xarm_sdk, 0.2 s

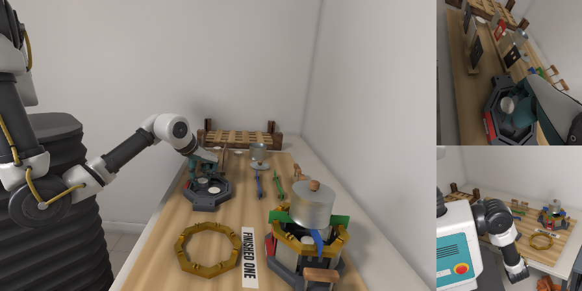R 421 -277 40, 0 1 -100, 100 -4 0, 20, tips 14 23 124, 15 70 125, 7 45 63, -10 43 56, -22 42 51. Base. Camera 38 -776 391, 63 70 -35, 74 -67 1
arm.set_servo_cartesian([421.1, -277.5, 40.1, 180.0, -0.6, 87.5])
arm.set_gripper_position(174)
arm.move_thumb(14.2, 22.8, 124.2)
arm.move_index(14.7, 70.0, 125.2)
arm.move_middle(6.5, 44.7, 62.9)
arm.move_ring(-10.5, 43.4, 55.6)
arm.move_little(-22.0, 41.6, 51.1)
base.move(0.0, 0.0, 0.0)

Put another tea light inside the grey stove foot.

arm.set_servo_cartesian([421.3, -276.6, 33.8, 179.9, -0.6, 87.5])
arm.set_gripper_position(37)
arm.move_thumb(15.0, 34.8, 121.6)
arm.move_index(16.3, 57.7, 122.5)
arm.move_ring(-10.7, 43.7, 55.3)
arm.move_little(-21.4, 40.8, 50.9)
base.move(0.2, 0.1, 0.0)
